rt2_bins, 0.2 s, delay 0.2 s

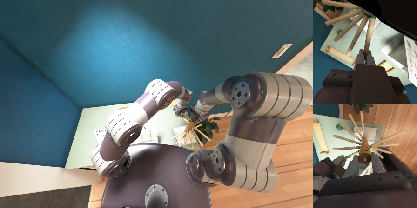R 327 -213 330, 1 -1 -100, -85 -52 0, 37. L 408 -128 248, -1 2 -100, -72 69 2, 11. Base. Camera 14 3 933, 57 4 -82, 8 -100 0

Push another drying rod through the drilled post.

0 128 128 128 127 128 132 182 127 129 128 128 128 130 255 128 128 128
